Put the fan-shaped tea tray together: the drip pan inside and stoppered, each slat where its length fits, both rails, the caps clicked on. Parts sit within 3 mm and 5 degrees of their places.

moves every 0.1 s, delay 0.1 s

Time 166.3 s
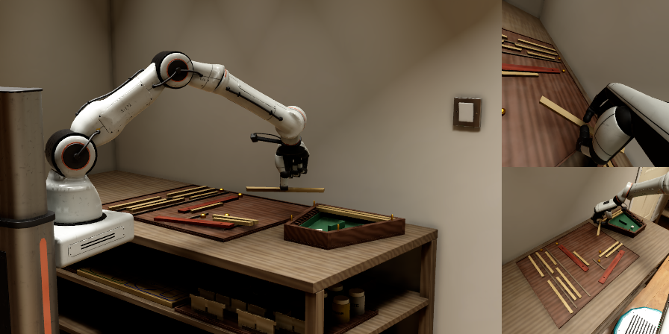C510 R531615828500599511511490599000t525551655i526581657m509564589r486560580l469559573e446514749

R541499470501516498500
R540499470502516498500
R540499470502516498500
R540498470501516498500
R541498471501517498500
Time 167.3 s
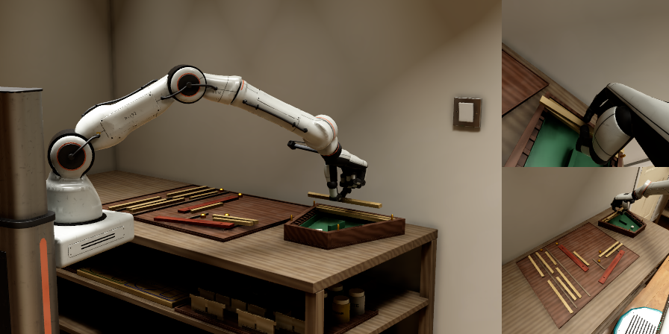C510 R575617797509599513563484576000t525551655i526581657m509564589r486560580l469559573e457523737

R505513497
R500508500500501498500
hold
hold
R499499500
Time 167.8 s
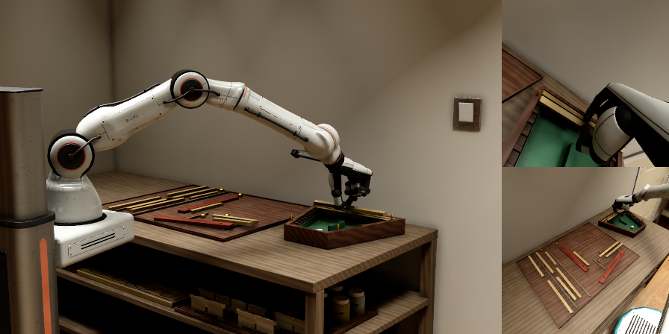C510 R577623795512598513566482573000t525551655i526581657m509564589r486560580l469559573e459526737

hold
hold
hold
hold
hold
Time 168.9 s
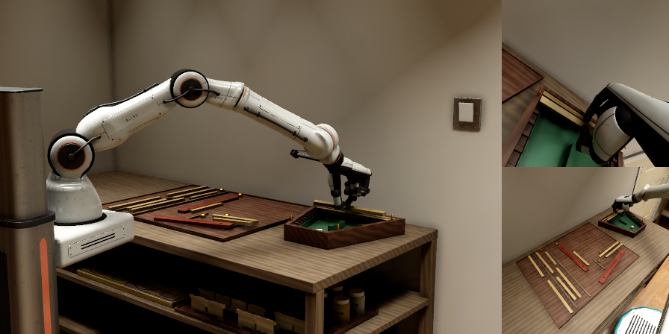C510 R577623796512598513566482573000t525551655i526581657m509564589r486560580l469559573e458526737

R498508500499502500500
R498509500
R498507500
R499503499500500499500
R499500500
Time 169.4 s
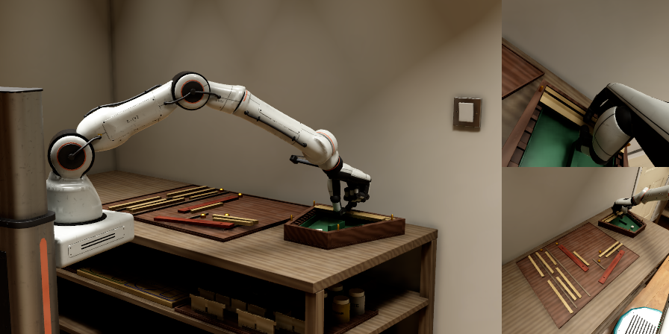C510 R577628796512599512567483572000t525551655i526581657m509564589r486560580l469559573e459528737

hold
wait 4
R498499498
R497499498
R497499498
R497499498
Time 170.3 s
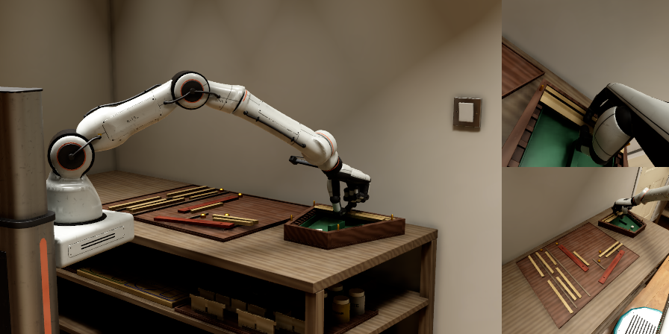C510 R577628795513599512567483572000t525551655i526581657m509564589r486560580l469559573e459527737

R498500497
R498499498
R498499499
R499499500
R499500500
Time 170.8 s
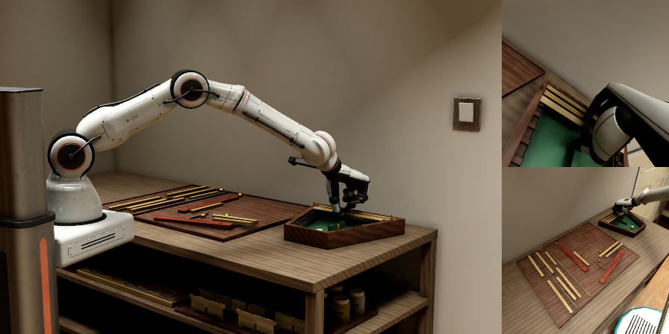C510 R576628794513599512567483572000t525551655i526581657m509564589r486560580l469559573e459526737

R499500500
R499500500
R499500500
Rt502505497r499501499
R499500499
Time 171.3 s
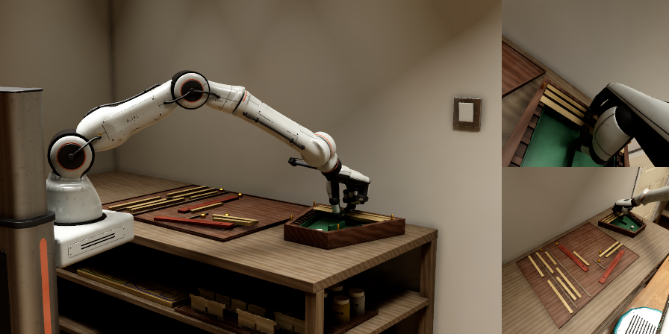C510 R576629795513599512567483572000t525551655i526581657m509564589r486560580l469559573e459527737

hold
hold
hold
Rt501502499i500498499
Rt500500501i500499500
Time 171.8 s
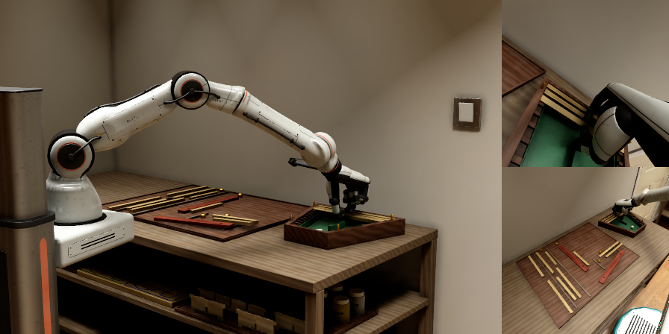C510 R576629794513599512567483572000t525551654i526581657m509564589r485561580l469559573e459527737

Rt500499500i500501500
Rt500498500i500502500
Rt500497500i500503500
R499498500t500498500i500503500
Ri500503501
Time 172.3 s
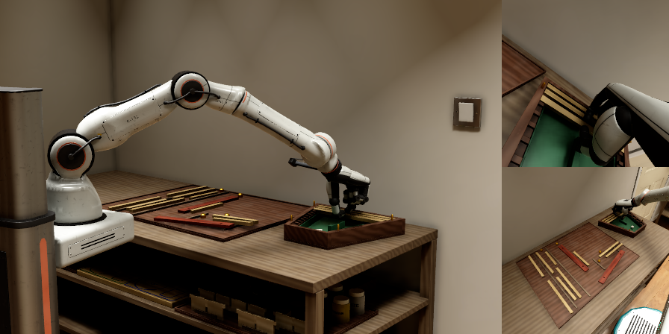C510 R576629794513599512567483572001t525550654i526582656m509564589r485561580l469559573e459527737

Ri499503501
R497496500i499502500m500499503r500499502l500499502
R496491501500499500500r501499502
R490483504500497500500m500499506r501498505l500498504
R480476509500495500500m500500508r501498506l500498505
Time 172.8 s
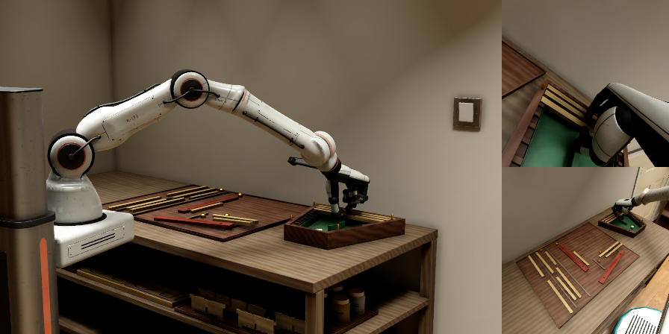C510 R576628795512599512567483573004t525548654i525586656m509563591r486560581l469558574e458526737

R468475514500491500500t500499500m500500509l500499505
R458482518500488501500m500500508r499499503l501500504
R453490520499487501500m500499505r499500503l501501504
R451496521499486501500i500499500m499500503l501500502
R450499522499485502500m499500502r500500503l501500502
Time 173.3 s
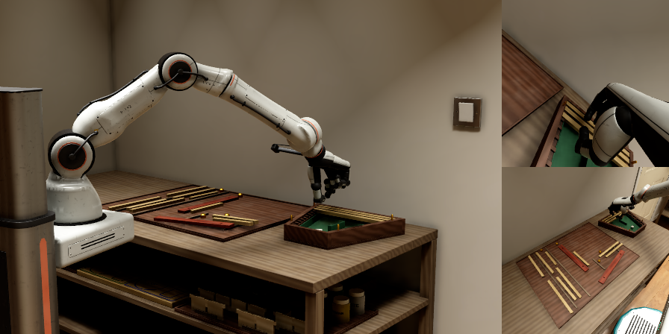C510 R558618803511598513554483583005t525548654i525586656m509562603r486557588l469557581e450513738

R450500521499485502500r500500503l501499502
R451499521500486502500m500500502r500500503
R451499521500486502500r500500503
R451499522499486502500l500499501
R451499521499486502500
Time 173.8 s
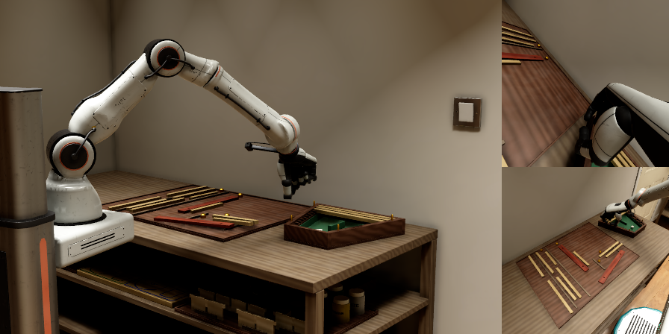C510 R532618815507599514530484594005t525548654i525586657m509561605r486557593l470556584e441505741

R451499521499486502500
R451499522499485501500
R451499522500485501500
R451499521500486501500
R450500521499486502500
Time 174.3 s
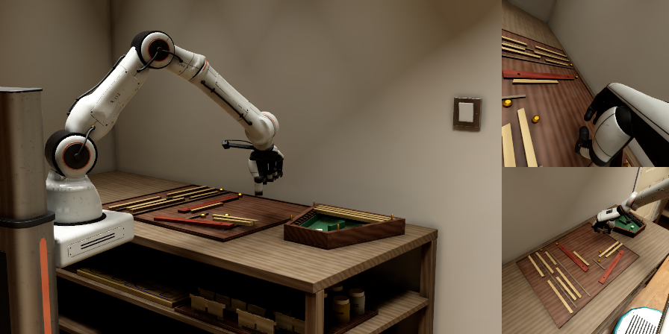C510 R509618826503599513507487599005t525547654i525586657m509561605r486557594l469555585e433500745

R451499522499486501500
R452500521499486501500
R452499521499486501500
R452499521499486501500
R452499522500486501500
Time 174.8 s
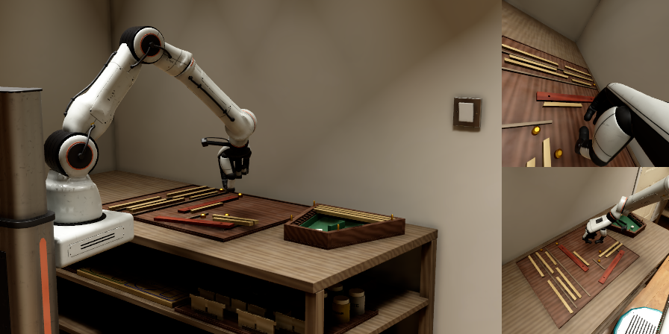C510 R480618839499599511479489597005t525547654i525586657m509561605r486557594l469555585e426497751

R452500521500486501500
R452500521499486501500
R452499521499486501500
R452499521500486501500
R452500521500486500500
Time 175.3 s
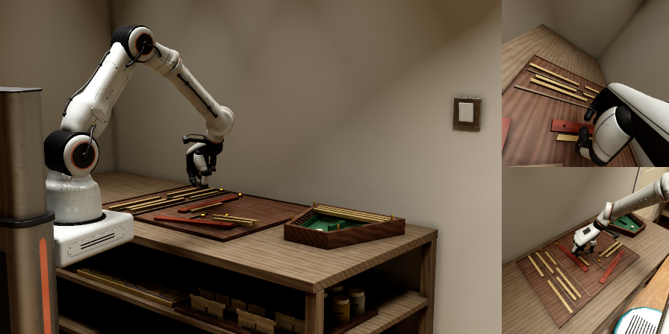C510 R454618851497600509454491588005t525547654i525586657m509561605r486557594l469555585e419497758

R452501522500486500500
R453506522500487501500
R456514519499488501500
R462521516500489501500
R471527512500492500500
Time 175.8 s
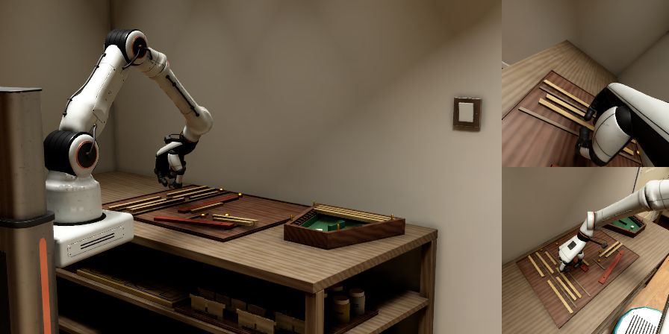C510 R428621863495600506433492574005t525547654i525586657m509561605r486557594l469555585e413500767

R483525507501495500500
R493517502
R500508499501500501500
hold
R501500499
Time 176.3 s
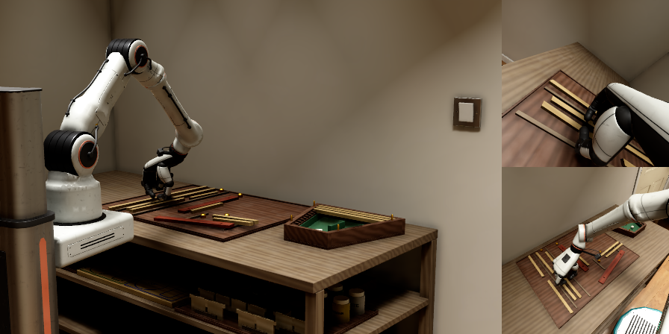C510 R419632867495600505427493568005t525547654i525586657m509561605r486557594l469555585e412506774

hold
hold
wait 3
R501499499
R502499499
hold
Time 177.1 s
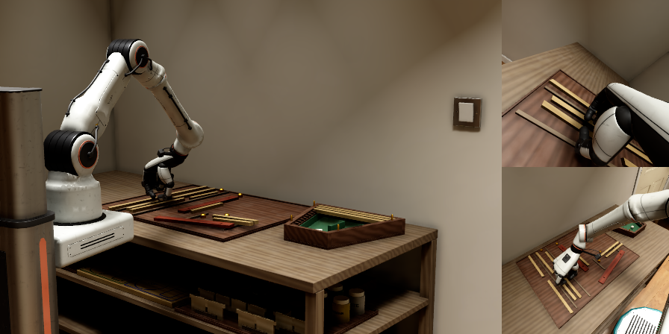C510 R419633867494600506427492568005t525547654i525586657m509561605r486557594l469555585e413506775

hold
hold
R500504499
R500509498
R500510498
R500506499
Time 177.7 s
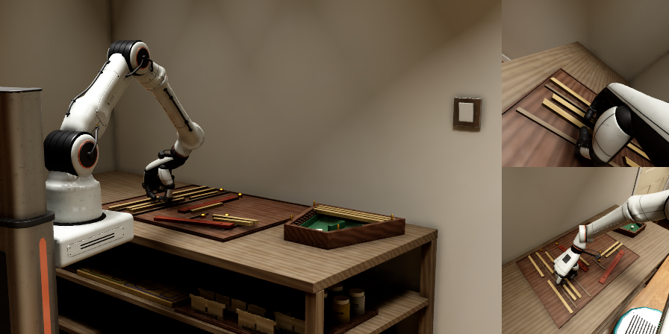C510 R420635867494600506427492568005t525547654i525586657m509561605r486557594l469555585e413507775

hold
hold
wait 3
Rt499504501i500495500
hold
Rt500504500i501495500
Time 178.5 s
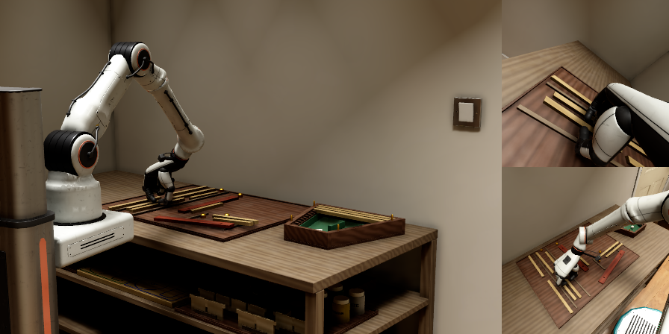C510 R420636867494600506427492568003t525548654i525585657m509561605r486557594l469555585e414508776

Rt500504500i501495500
Ri501494500
Rt500499499i500499499
Rt500501498i500497497m500501498r500500498l501501499
Rt500503497i500497497m500500496r500500496l501501496
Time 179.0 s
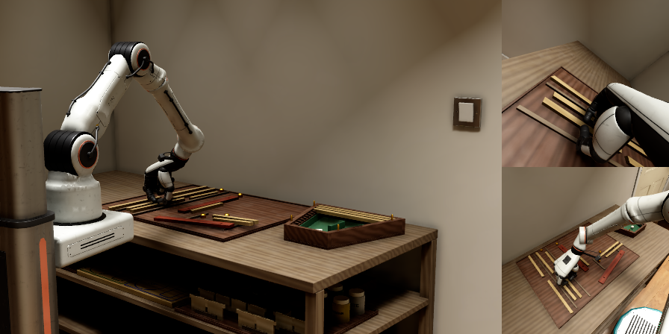C510 R420636867494600506427492568000t524552655i526580658m509561605r486557594l469555585e414508776

Rm500500495r500500496
Rm500500495r500500496l501501496
Rt501504499m500500495r500500496l501501497
Rm500500496r500500496l500501497
Rm500500496r500501496l500501497
